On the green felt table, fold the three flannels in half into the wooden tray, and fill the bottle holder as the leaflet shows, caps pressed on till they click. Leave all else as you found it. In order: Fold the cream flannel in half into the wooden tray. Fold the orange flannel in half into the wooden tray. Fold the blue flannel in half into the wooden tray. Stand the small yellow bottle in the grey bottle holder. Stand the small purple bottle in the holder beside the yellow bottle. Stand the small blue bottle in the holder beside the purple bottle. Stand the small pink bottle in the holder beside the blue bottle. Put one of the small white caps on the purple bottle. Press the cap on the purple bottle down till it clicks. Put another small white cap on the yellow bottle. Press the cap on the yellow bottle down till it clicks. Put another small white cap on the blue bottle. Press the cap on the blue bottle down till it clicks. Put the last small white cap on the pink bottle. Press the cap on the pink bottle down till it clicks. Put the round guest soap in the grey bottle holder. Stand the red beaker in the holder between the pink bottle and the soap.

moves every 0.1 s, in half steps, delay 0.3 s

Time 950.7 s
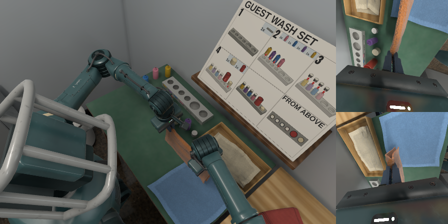C554 R543691329520597515424525441004e553634249 L511692369519597515423525441005e445645410

R534498489506500492500 L533498491506500492500
R531498489506500492500e497500476 L531498489504500493500
R530500491506500494500 L530498491504500493500
R529498493506500494500 L527500492504500493500
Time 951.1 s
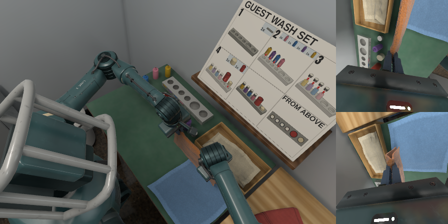C554 R551691326525595519425532442004e553636242 L520692366525595519425532442004e451643406

R526500493504502493500 L526500493504500493500
R523500494503500495500 L524498492504500493500
R523498494503500495500 L523498494503500495500
R523498494503500495500 L521498494505500496500
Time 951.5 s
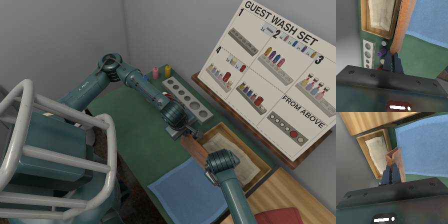C554 R557691324529593523427538443004e553637237 L526692364530593523427537443004e456643403

R521500494503500495500 L519500496505500496500
R519500496503500495500 L519500496503500495500
R517500497503500495500 L518500495503500495500
R511500498 L511500498
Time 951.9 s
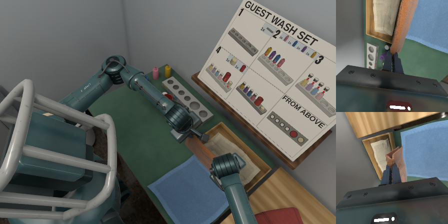C554 R563691323533591525428542444004e552639234 L531691363533591526428542444004e459643400

L504500498501500498500
hold
hold
hold
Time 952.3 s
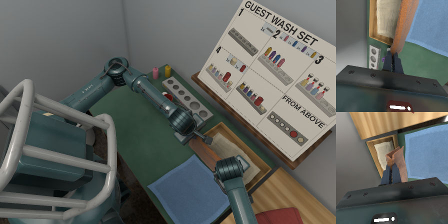C554 R566691322536589527429545445004e552640232 L535692362535589528429545445004e461643398

hold
hold
hold
hold
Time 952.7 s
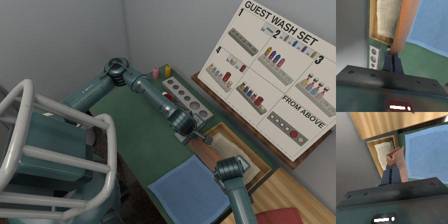C554 R566691322536589527429545445004e552640232 L535692362536589528429545445004e461643398

hold
hold
hold
hold
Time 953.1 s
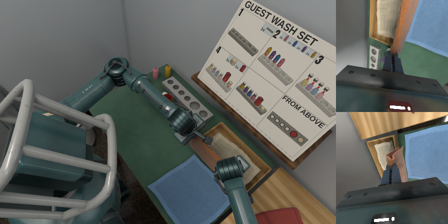C554 R566691322536589527429545445004e552640232 L535692362535589528429545445004e461643398

hold
R504498501505500496500 L504498501503500495500
R509498501507500493500 L511498502506500492500
R512498503509500489500 L513498502508500488500
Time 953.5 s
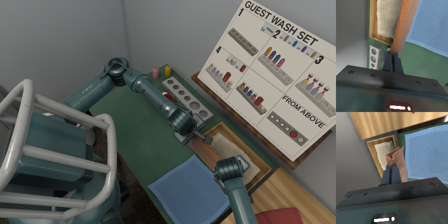C554 R566691322536589527429545445004e552640232 L535692362535589528429545445004e461643398

R515500503509500489500 L515498503509500489500
R517500504511500488500 L517498504511500488500
R520498506510502485500 L520500506512500486500
R525498509511502483500 L526500508511500483500
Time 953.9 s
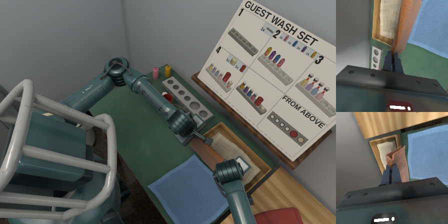C554 R568690322540586531432550447004e552640231 L537691362540586531432550447004e462642398

R528498512514500483500 L529498510512500482500
R533500512514500483500 L532498514514500483500
R535500516514500483500 L537500517514502483500
R539500521514500483500e502506504 L542502520514502483500
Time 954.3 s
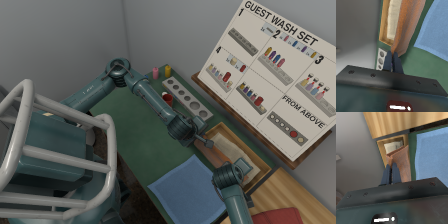C554 R572690324549579537437561452004e551642229 L541691364548579537438561451004e463642397

R542502523514500483500 L542502523512500482500
R542500528513500484500 L541502525511500483500e508502491
R541504529512500486500 L541504529511500488500
R542506530509500489500 L542504530509500489500
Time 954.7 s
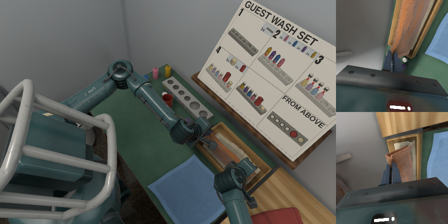C554 R581690328559567545447574460004e552645229 L550691368559567545447575460004e465644395

R543508533507500490500 L544508532507500490500
R543510533507500490500 L543512533507500490500
R541514532506500492500 L543514533506500492500
R539514531506500494500e507506533 L541514529504500493500
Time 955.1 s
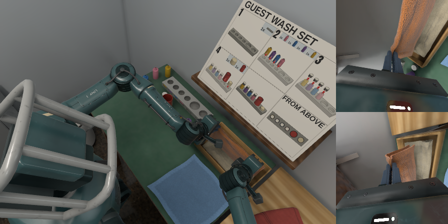C554 R590691334565558550454582465004e554648234 L560692374565557550454582465004e467646393

R537512527505500496500 L537512527503500495500
R532510524503500495500 L531510525502500497500
R529510522 L529510522502500497500
R526510519501500498500 L526510519502500497500e511506488
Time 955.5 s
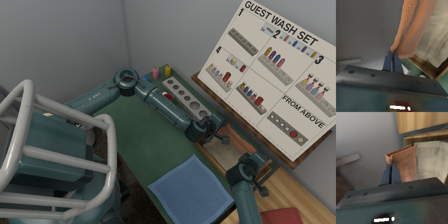C554 R599694341567552552458585469004e555650240 L569695381568552552459585468004e469651391

R522508517501500498500 L522508517
R513506509501500498500 L513504509
hold
R500498500
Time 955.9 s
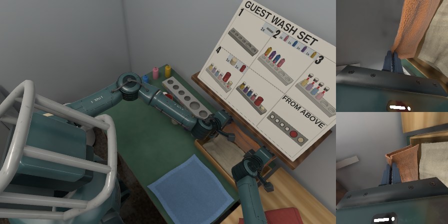C554 R605696346568551553460586470004e556651246 L575697386568550553460587469004e472652388

hold
L499500502
hold
hold
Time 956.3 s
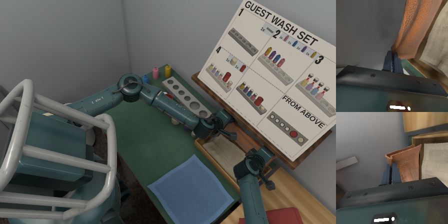C554 R606697347569550553460587470004e556652246 L576698387569550553460586469004e472653388

L499500502
hold
hold
hold
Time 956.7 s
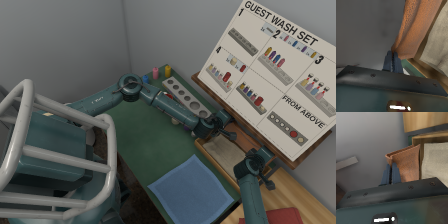C554 R606697347569550553460587470004e556652246 L576698387569550553460586469004e472653388

hold
hold
hold
R500504500 L499506497
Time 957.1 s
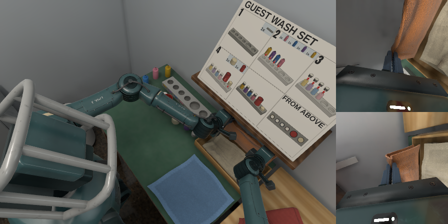C554 R606697347569550553460587470004e556652246 L576698387569550553460586469004e472653388

R498510499 L499510497
R497512498 L498512496
R497512498 L497512498500500500500
R495514497499500502500 L495512497
R495514497 L495514497499500502500
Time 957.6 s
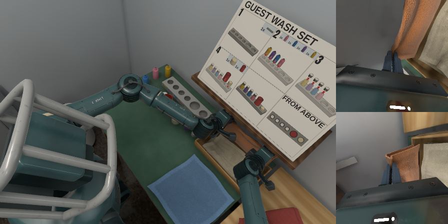C554 R606698347569550553460587470004e556652246 L575699387569550553460586469004e472653388

R493512496497500501500 L494514494
R492514494 L493514493499500502500
R489514491498500503500 L488514492498500503500
R488514489497500505500 L487514491497500505500
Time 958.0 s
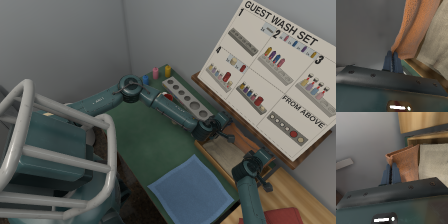C554 R605701346568551552459586469004e556654246 L574702386568551552459586469004e472655388

R483514489497500505500 L484514487497500505500
R483516486497500505500 L483516486497500505500
R484518484496500507500 L483518486496500507500
R483518486496500507500 L483518486496500507500
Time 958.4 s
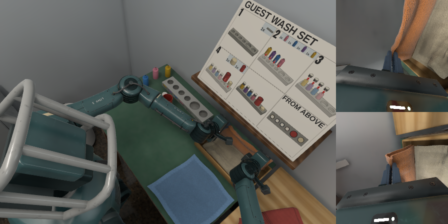C554 R603704344567554551457584467004e556654245 L572705384567554551457584467004e471656389

R482518488493500507500 L482518488493500507500
R480520487492500509500 L480518487492500509500
R481520485493500510500 L483520486493500510500
R483520486493500510500 L484520487493500510500e503496499
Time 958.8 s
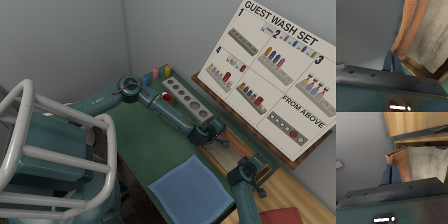C554 R599708341564559549453581465004e556654242 L568709381564559549453581464004e470657390

R484518487492500509500 L484520487493500510500e500498500
R485516490492500509500 L486516488492500509500e499502502
R487518491492500512500 L486518488491500511500
R489518491492500512500 L488518489492500512500
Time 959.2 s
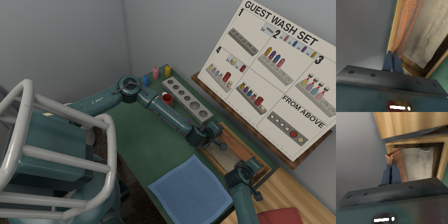C554 R595712338560566546448575460004e556654241 L564713378560566546448575460004e470657391

R489516491493500510500 L488516492493500510500
R488514492492500509500 L489514491492500509500
R488512492492500509500 L488514492492500509500
R490512493494500508500 L490512493494500508500
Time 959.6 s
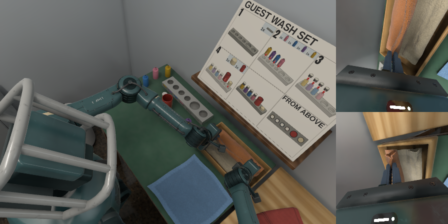C554 R592716336554573542442569456004e556653242 L561717375554573542442569456004e470658391

R493512493494500508500 L492512494494500508500
R493512493494500508500 L493512493494500508500
R492510494494500508500 L492510494494500508500
R492510494493500507500 L492510494494500508500
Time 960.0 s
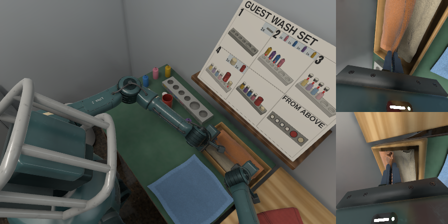C554 R590718334550577539439564453004e556653242 L559720374550577539439564453004e470659391

R493508496494500506500e501492510 L495508497496500507500
R495508497496500507500 L496508495494500506500
R495506497496500507500 L495506497494500506500
R495506497496500507500 L495506497497500505500
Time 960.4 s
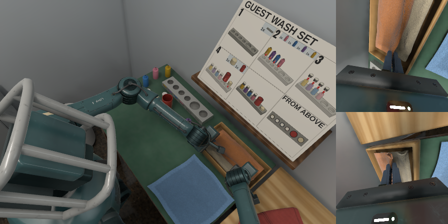C554 R588721333545582535435557450004e556652243 L557722373545582535435557450004e470660391

R495506497497500505500 L495504497497500505500
R498506496498500503500 L496504495497500505500
R498504496498500503500 L497504498497500505500
R498504496497500505500 L497504498
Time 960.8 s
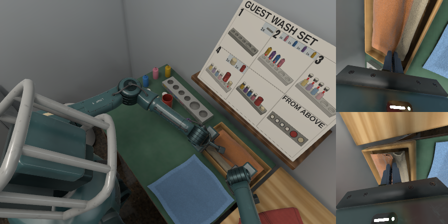C554 R587723332542585532433553448004e556652244 L557724372542585532433553448004e470661390

R497502498495500504500 L498504499498500503500
R498502499 L498504499497500505500
R498502499499500502500
hold
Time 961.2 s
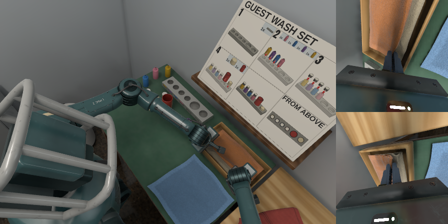C554 R587724331539587531431550447004e556652244 L556724371540586531431550447004e470661390

hold
R498500499498500503500 L497500498499500502500
R495500497 L493500496498500503500
R492498497498500503500 L492500497496500502500
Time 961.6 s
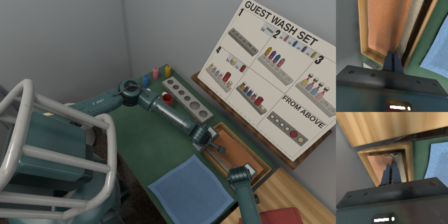C554 R586724331539587530431549447004e556652245 L556725371538587530431548447004e470661390

R493498496495500504500 L492498497496500502500
R495500497495500504500 L493500496497500505500
R495500497497500505500 L495500497497500505500
hold
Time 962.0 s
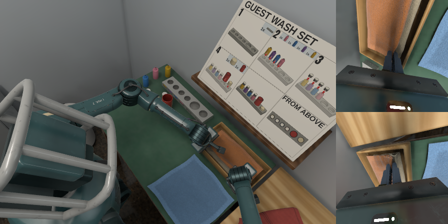C554 R585724331537589528430546446004e556651245 L554725371537589528430547446004e470661391

L498500499
hold
hold
hold
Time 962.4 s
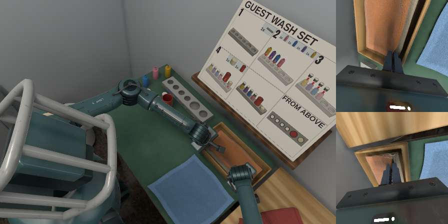C554 R584723330535590527429544445004e556651245 L554725370535590527429544445004e470661391

hold
hold
L501500498
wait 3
R500500500500500500510 L500498500500500500510
R500500500500500500507 L502498501500500500507
